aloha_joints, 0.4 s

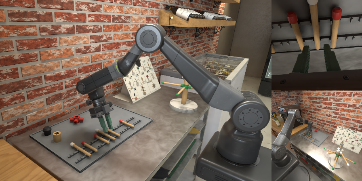R joints -20 65 56 8 82 17, 596 158 67, -42 0 -91, 0 -100 0, 26. Torso joints 539. Base. Camera 18 759 577, 54 -76 -35, -81 -59 5
[-0.345, 1.130, 0.986, 0.144, 1.438, 0.294, 0.23, 0.539, 0.000, 0.000, 0.000]

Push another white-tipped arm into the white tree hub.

[-0.343, 1.171, 0.979, 0.144, 1.405, 0.288, 0.23, 0.539, 0.000, 0.000, 0.000]
